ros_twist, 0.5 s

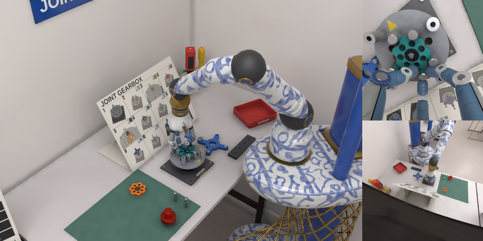R 429 -143 94, 0 0 -100, 91 -41 0, 17, tips 0 -17 146, 14 8 146, -14 8 147. Base. Camera 662 1025 1148, -16 -77 -62, -98 20 0

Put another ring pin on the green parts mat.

twist: {linear: {x: 0.000, y: 0.000, z: 0.000}, angular: {x: 0.00, y: 0.00, z: 0.00}}
gripper: {position: 0.007}
thumb: {thumb_x: 0.000, thumb_y: 0.011, thumb_z: 0.000}
index: {index_x: -0.009, index_y: -0.004, index_z: 0.000}
middle: {middle_x: 0.010, middle_y: -0.006, middle_z: -0.001}
cmd_vel: {linear: {x: 0.000, y: 0.000}, angular: {z: 0.000}}
